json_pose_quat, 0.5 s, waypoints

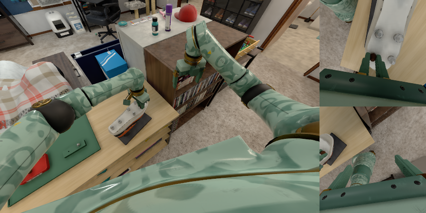R 440 -269 314, 0 0 -100, 0 -100 0, 110. L 474 -33 173, 0 0 -100, 85 52 0, 15. Base. Camera 91 -22 711, 53 -17 -83, -31 -95 0
{"right": {"position": [0.440, -0.269, 0.314], "rotation": [0.000, -1.000, 0.000, 0.000], "gripper": 0.110}, "left": {"position": [0.474, -0.033, 0.173], "rotation": [0.000, -0.488, -0.873, 0.000], "gripper": 0.015}, "base": [0.000, 0.000, 0.000]}

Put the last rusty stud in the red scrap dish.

{"left": {"position": [0.475, -0.033, 0.173], "rotation": [0.002, 0.016, -1.000, -0.002], "gripper": 0.000}}
